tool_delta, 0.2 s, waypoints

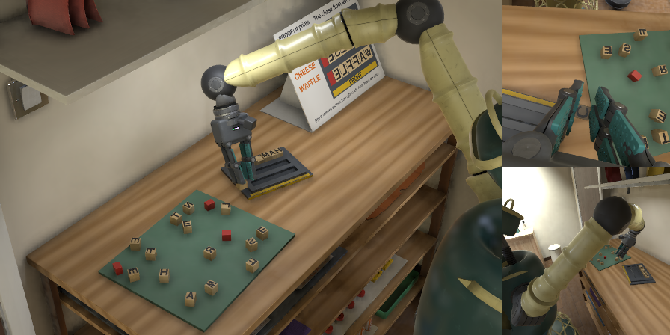R -15 1053 1381, 25 87 -43, -86 0 -52, 21. Base. Camera 1150, 0 60 80, 100 0 0

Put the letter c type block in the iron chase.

R490447494459501571493 B500500500
